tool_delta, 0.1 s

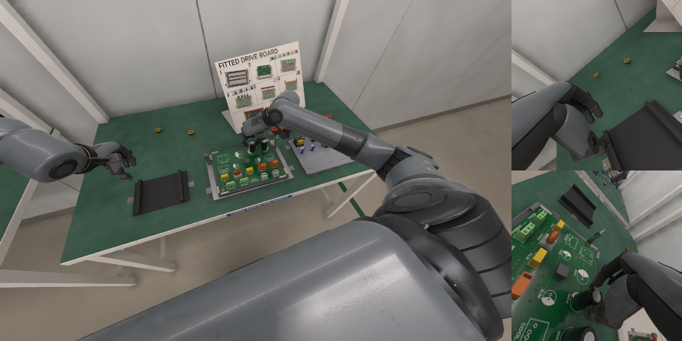R -16 518 484, -4 98 19, -100 -3 -4, 13, tips 16 25 124, 25 65 125, 6 45 63, -14 43 56. L -387 429 291, 0 100 0, 31 1 -95, 35, tips 17 -21 124, 26 -72 125, 6 -72 125, -13 -40 66. Base. Head -21 56. Camera 579, 0 83 56, 100 0 0

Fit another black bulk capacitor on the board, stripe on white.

R499501503500499498487t503514497i499487496m500500501r500500500 L500500500t500499500i500501500m500501500r500500500 B500500500 E500500
